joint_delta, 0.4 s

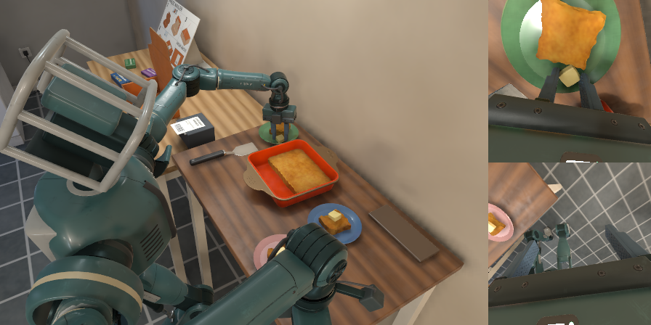R joints -27 133 44 103 -51 89 -141, 407 -270 225, 0 0 -100, 0 -100 0, 110. L joints 110 72 -118 73 -78 79 -112, 469 532 23, 7 -6 -100, 93 -35 9, 33. Torso joints 319. Base. Camera 315 -538 815, 1 76 -65, 100 -3 -2

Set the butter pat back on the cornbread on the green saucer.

L507502504503497509503499
